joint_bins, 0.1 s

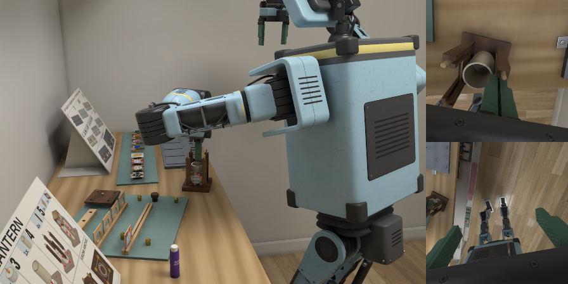R joints 135 23 -80 81 118 -115 67, 417 -113 491, 0 0 -100, 0 -100 0, 110. L joints 80 52 -76 116 76 -93 109, 406 239 101, 0 1 -100, 73 -69 0, 1. Torso joints 499. Base. Camera -634 963 578, 76 -57 -31, -60 -80 1

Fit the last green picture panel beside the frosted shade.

128 128 128 128 128 128 128 255 128 127 128 128 128 127 129 1 128 128 128 128
